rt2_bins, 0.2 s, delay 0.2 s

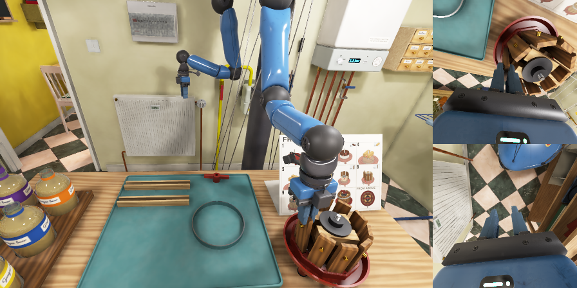R 284 -267 199, 0 0 -100, 0 100 0, 30. L 249 713 186, -9 9 -99, -97 22 11, 11. Base. Camera 625 925 617, -37 -76 -53, -91 41 5

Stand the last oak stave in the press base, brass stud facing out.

0 128 128 128 128 128 128 174 126 130 126 125 124 129 255 128 128 128
